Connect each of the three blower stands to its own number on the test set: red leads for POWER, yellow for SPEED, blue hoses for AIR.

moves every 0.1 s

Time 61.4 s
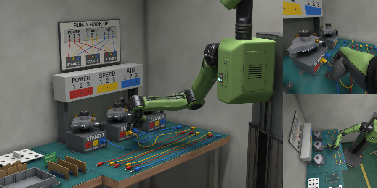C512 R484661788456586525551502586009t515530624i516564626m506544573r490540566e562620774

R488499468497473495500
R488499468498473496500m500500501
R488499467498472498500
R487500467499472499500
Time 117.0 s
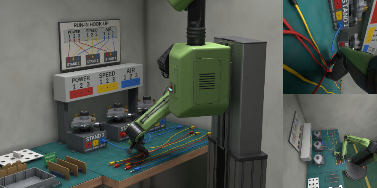C512 R502680754557570543440500580010t514529625i515565626m507544574r490540566e544602742

R500499500499498501500
R500499500499497501500
R501500502499498501500
R502500503500499500500
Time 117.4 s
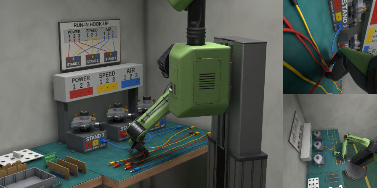C512 R502679755555571544437500578010t514529625i515565626m507544574r490540566e544600743

R501500502500499500500
hold
hold
R500500498
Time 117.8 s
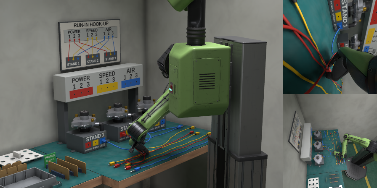C512 R502680755554572544437500577010t514529625i515565626m507544574r490540566e544599744

R499499497500500501500
R499499496499500501500
R499500496
hold
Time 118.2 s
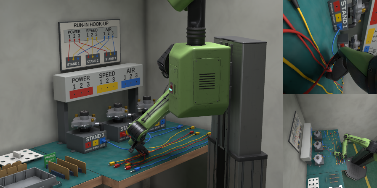C512 R502680754553573543437500577010t514529625i515565626m507544574r490540566e544599743

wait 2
Rt501506500i501493500
hold
Ri501492500
Rt500501499i500496499
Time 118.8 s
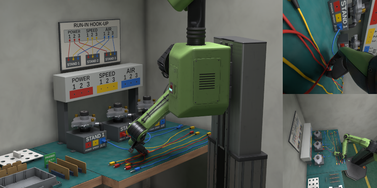C512 R502680754553573543437500577004t515533625i516560626m507544574r490540566e544600743

Rt501512496i502485495m500500498r500500499
Rt502523492i504476490m500500497r500500497
Rt502523492m500500497
Rt502519494i503481493m500500497r500500497
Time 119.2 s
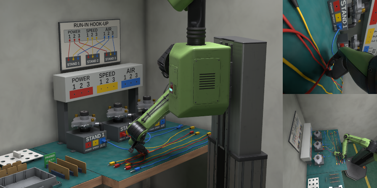C512 R502679754554572544437500578000t515535624i519558626m507544572r490540563e544599743

Rt502520492i501478490m500500497r500500497
Rt503523491i501475489m500500497
R498498498500500500500t503526489i502473487m500500497r500500497
R498491497502500500500t504523491i504476489m500500497
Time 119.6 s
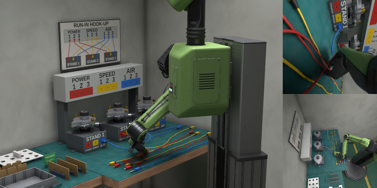C512 R502679754553572544437500577000t514535624i516557626m507544568r490540560e544599744

R494482496503498500500t503515495i503485494m500500497r500501497
R489473494505497500500t502514496i502485495m500500497
R481468491505494496500m500500497r500501498
R471466488504490490500t502516495i502484494m500501498r500501499
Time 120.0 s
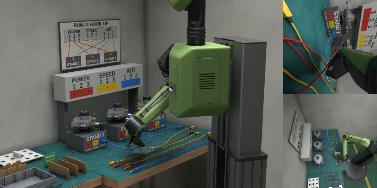C512 R496668751552568551432496574002t514534625i516557626m507544564r490541557e539596746

R466468487502486486500t502516495m500501498r500501499
R465471487500483483500r500502499
R466475488499482483500
R466477488499482484500t502517494i503484494
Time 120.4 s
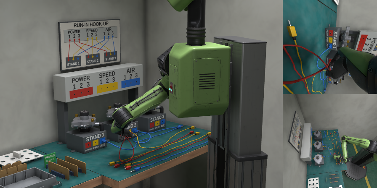C512 R481655746552555565418513555002t514534625i516557626m507545562r490543556e530599745

R465479488498482485500t503520493i504481492
R465481487498482485500t503523492i504478491
R466482488498483486500t503525490i502475489
R465482488498483487500t504527489i500473487
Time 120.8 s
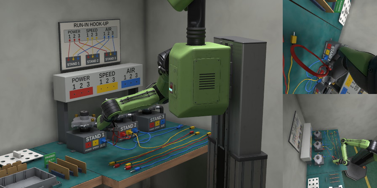C512 R465646740545546577411534531001t513535624i518556626m507545562r490543556e522605741

R466483489498484487500t506530487i504471485
R467485489498485487500
R468486489498486489500t506530487
R469486490498489492500
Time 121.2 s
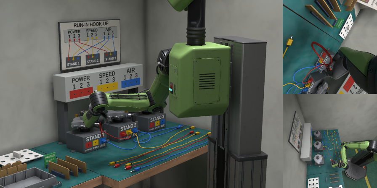C512 R450639735534541584415551510001t512535625i516556626m507545562r490543556e513613733

R474488492497493495500
R481492494498496498500
R490495497499498500500t505527489i505474488
R496498499t504524491i504477490
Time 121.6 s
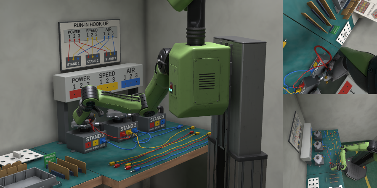C512 R441635733530542585417555502001t512535625i516556626m507545562r490543556e506616728

R499499500500500501500t504516495i503485494
hold
Rt503515495
Ri501485494 B500500497
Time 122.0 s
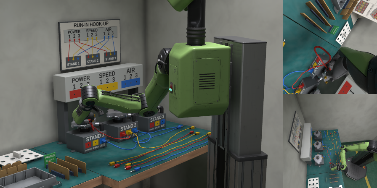C512 R441635733530543585416554502002t513534625i518557626m507545562r490543556e506615728

B500500487
B500500471
R501500501 B500500456
R502500501 B500500445
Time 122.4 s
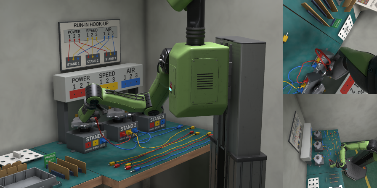C512 R449635742536543583417554509002t513534625i516557626m507545562r490543556e513615732

B500500436
B500500431
B500500430
B500500432
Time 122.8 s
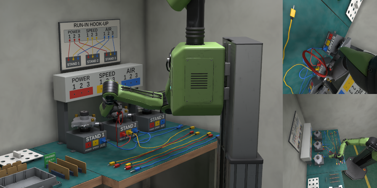C512 R474635762553543574420554526002t513534625i516557626m507545562r490543556e535615739

B500500437
B500500445
Rt501516495 B500500456
B500500469
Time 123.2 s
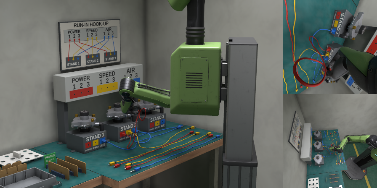C512 R497635775564543564426554539002t513534625i516557626m507545562r490543556e553615742

B500500484
R499500499
hold
hold
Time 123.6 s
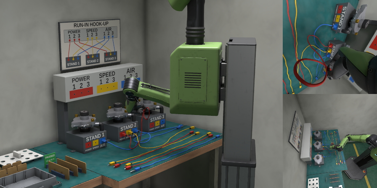C512 R501635776566543562427554541002t512534625i516556626m507545562r490543556e556616742

hold
hold
R495498501500499501500
R488495502499498501500
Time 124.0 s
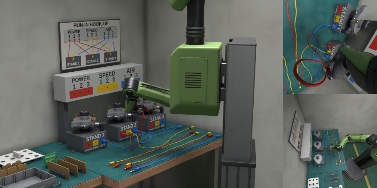C512 R500634776565543562426554540002t512534625i516556626m507545562r490543556e556616742

R480493503497495499500
R473491504496492498500
R467489505495487496500t502517494i503484494
R463488507495483494500t502520493i503481492
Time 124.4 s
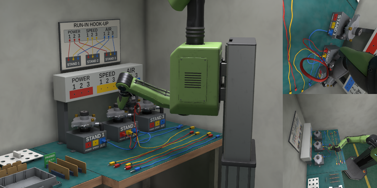C512 R489631778559545567424559527002t512534625i516556626m507545562r490543556e545618740

R458487508499478496500t503523492i504478491
R455486508503475500500t504525490i505476489
R460488507506474499500t505528488i505473487
R466490507507475495500t506530487i506471485
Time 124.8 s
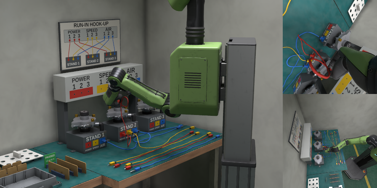C512 R469625782534541585421562501001t511535624i516556626m507545562r490543556e535619737

R472493506507476491500
R476494506506478486500
R478495506502482482500
R478495507499485480500
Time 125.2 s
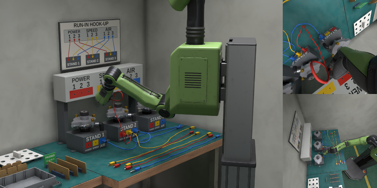C512 R457622786511530595438577483000t509535624i516556626m507545562r490543556e527618735

R473494508494487481500
R467491510491489483500
R461490514492488489500
R458492516496487495500
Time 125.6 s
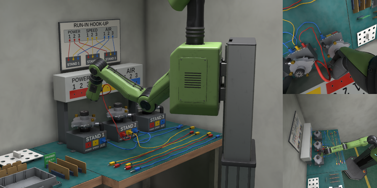C512 R443618790502538593463586465000t509536624i516556626m507545562r490543556e507609732

R464495516498490500500t509530487i505472486
R473497515499495502500
R482499512
R489500508500499502500
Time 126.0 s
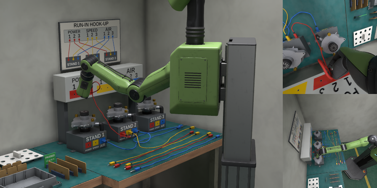C512 R430617797493540591467585460000t509536624i517556626m507545562r490543556e497599731

Rt508526490i504474488
R498500501t507518494i502482493
Rt507515496i502485495
hold
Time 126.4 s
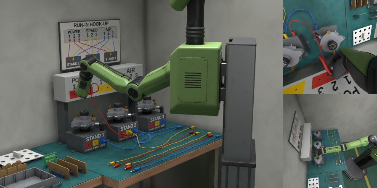C512 R429617798492540591466585460001t511535624i516557626m507545562r490543556e497598731

hold
hold
hold
hold
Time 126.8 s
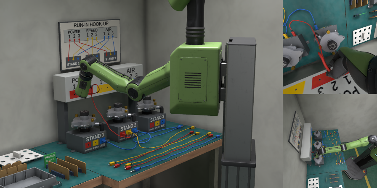C512 R428617798492540591466585460002t512534625i517557626m507545562r490543556e497598731

R504499496
R508499493501501499500t503514496i501486495
R515499490501502498500t504513496i501487495
R523499487501503498500i501488496
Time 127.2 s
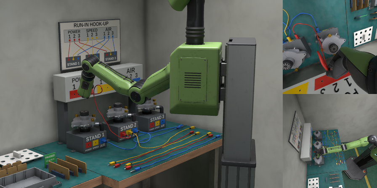C512 R433617794494539592467586461002t513534625i516557626m507545562r490543556e499601731

R534503485502508499500t503513496
R542506484503513502500t502514496i503486495
R542508487507513509500t502515495i503484494
R538509491510512515500t502517494i503483493
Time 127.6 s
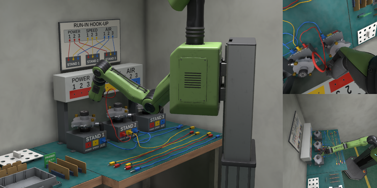C512 R451619788506532595453585474002t514534625i517557626m507545562r490543556e514613733

R531507492508513519500t501518494i502482493
R523504493504514520500t502520493i502481492
R521505493499517518500
R523506493496520515500t503519494
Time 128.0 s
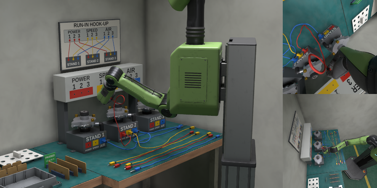C512 R462622785520533592427568491001t513534625i516556626m507545562r490543556e531618736

R527507494494523511500
R531509494493525507500
R538512492494525503500
R544513491496525500500t502514495i502487495
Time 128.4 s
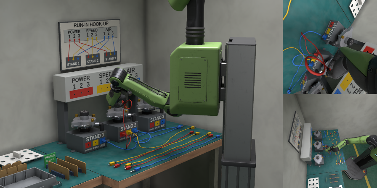C512 R479627782548543576422561514002t512534625i516556626m507545562r490543556e537618739

R545513492500523502500t502513496i502488496
R542513493504520505500t502515495i503487495
R536512494505515504500t502516495i503485495
R530511495504510502500t502518495i503483494
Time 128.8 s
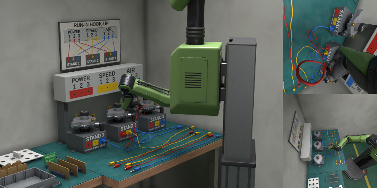C512 R497633778564543563426556537001t512534625i518556626m507545562r490543556e551616742

R522508496503506500500t503519494i502482493
R514505497501504498500
R507502499t504516495i500484494
Rt504511497i499489496
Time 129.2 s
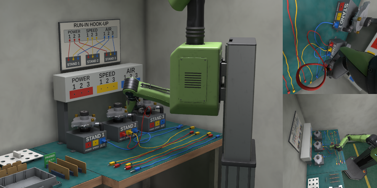C512 R502635778568541561429556542001t511535625i516557626m507545562r490543556e556615743

Rt504509498i500491497m500500501
Rt504510497r500499501
Rm500500502
hold
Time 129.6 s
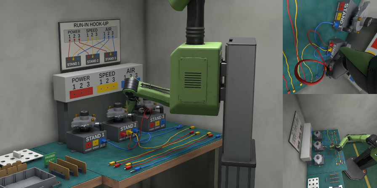C512 R502635778568541561429556542002t512534625i516557626m507545564r490543556e556615743

B500500506
B500500518
R499500499 B500500534
B500500547
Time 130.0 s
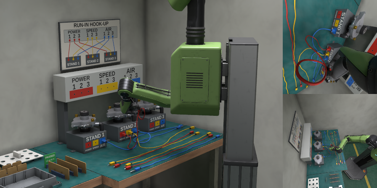C512 R492635773563541566426556537002t513534625i516557626m507545564r490543557e550615742

B500500558
B500500566
R499499500500499500500 B500500570
Rt501510497m500499500r500500501 B500500570
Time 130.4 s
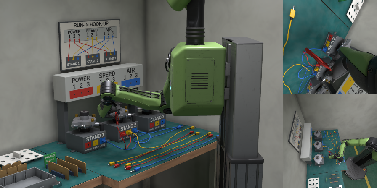C512 R465635757548541577420556520002t513534625i516557626m507545564r490543557e530615738

B500500568
B500500561
B500500551
R501500500 B500500538
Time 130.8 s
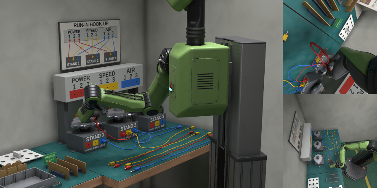C512 R446634740535541584418556507002t512534625i516557626m507544564r490543557e510615731

B500500524
B500500510
R501500501
hold
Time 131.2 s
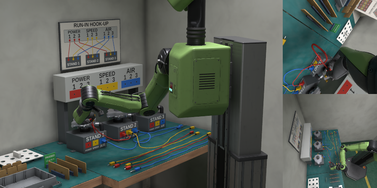C512 R442635735531541586417556504002t512534625i516557626m507544564r490543557e506615729

hold
hold
R505502501501500500500
R512505503502501500500
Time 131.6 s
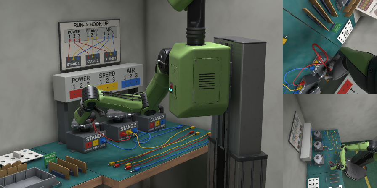C512 R443635735531540586417556504002t512534625i516557626m507544564r490543557e507615730

R519507505502504502500
R523509507503506504500
R526510509503509507500
R529511509503511510500t501511497i502489496
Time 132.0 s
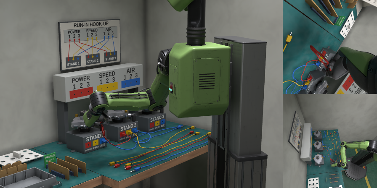C512 R454639739538539584414548516002t512534625i516557626m507544564r490543557e514611735

R531513510503513511500t501513496i502487495r500500499
R531513510502513512500t501515496i502486495m500501499
R531514510502513513500t502516495i502485494
R532515510502514513500t504518495i503484494r500501499
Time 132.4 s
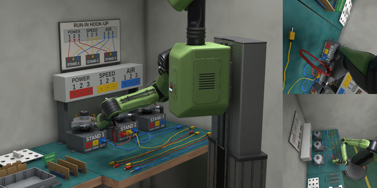C512 R469646744546544577411531535001t510534625i516556626m507545564r490543557e523602743

R532516511502515513500t504519494i503482493m500500499
R533516511502515513500t504517495i502485494
R533517511502516514500t503511497i501489497
R533519511502518515500t504510497i502491497
